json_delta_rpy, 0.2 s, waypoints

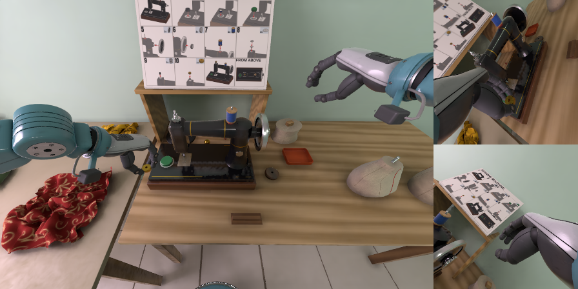R 532 -236 368, 55 18 -81, 77 25 58, 22, tips 15 28 124, 23 65 126, 7 65 125. L 447 201 180, 0 0 -100, -82 58 1, 19, tips 15 -29 124, 24 -62 125, 7 -62 125. Base. Head 0 46. Camera 183 0 541, 70 0 -72, 0 -100 0

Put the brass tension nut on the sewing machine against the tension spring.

{"right": {"position": {"x": 0.2, "y": -0.1, "z": 0.2}, "index": {"index_x": 0.0, "index_y": 0.1, "index_z": 0.0}, "middle": {"middle_x": 0.0, "middle_y": 0.1, "middle_z": 0.0}}, "left": {"position": {"x": 3.0, "y": -3.0, "z": 16.0}, "rotation": {"roll": 0.0, "pitch": 0.0, "yaw": 9.5}, "grip": 0.03, "thumb": {"thumb_x": 0.1, "thumb_y": -5.2, "thumb_z": -1.1}, "index": {"index_x": -0.6, "index_y": 3.1, "index_z": -0.9}, "middle": {"middle_x": -0.1, "middle_y": 2.1, "middle_z": -0.9}}, "base": {"forward": 0.1, "left": -0.2, "turn_left": 0.0}}
